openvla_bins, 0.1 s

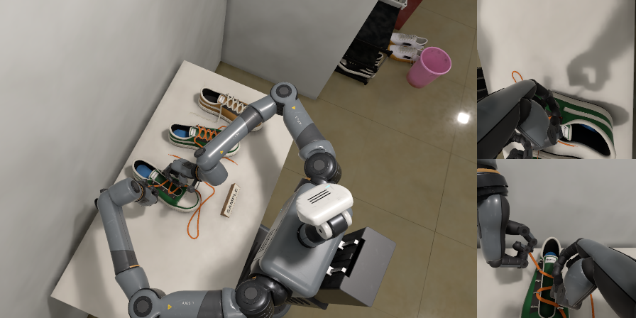R -246 81 1360, -46 56 69, -65 -74 17, 0, tips 17 40 107, 24 50 109, 6 44 65, -13 42 58. L -335 96 1353, -1 -49 87, -29 -83 -47, 0, tips 17 -41 107, 24 -50 108, 6 -44 69, -13 -40 61. Base. Camera 1452, 11 -34 -93

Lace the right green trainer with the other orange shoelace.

128 128 128 128 127 129 0 128 128 128 128 129 128 128 128 129 128 127 129 127 125 125 139 126 147 0 128 128 128 128 128 128 128 128 128 128 128 128 128 128 128
